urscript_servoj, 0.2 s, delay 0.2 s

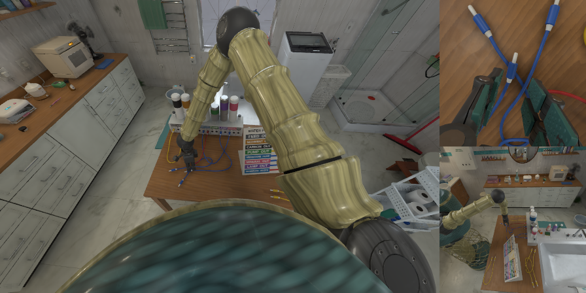R joints 111 1 26 106 -75 -23 -4, 631 -4 862, 0 3 -100, 100 -8 0, 38. Torso joints 820. Base. Head -18 52. Camera 123 -24 1661, 59 -19 -79, -31 -95 0
servoj([1.9384, 0.0232, 0.4479, 1.8574, -1.3085, -0.4057, -0.0615])
rq_move(169)
set_torso([0.820])
set_base([0.000, 0.000, 0.0000])
set_head([-0.3122, 0.9078])

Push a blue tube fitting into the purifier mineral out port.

servoj([1.9356, 0.0118, 0.4404, 1.8547, -1.3213, -0.3966, -0.0435])
set_base([0.000, 0.000, -0.0003])
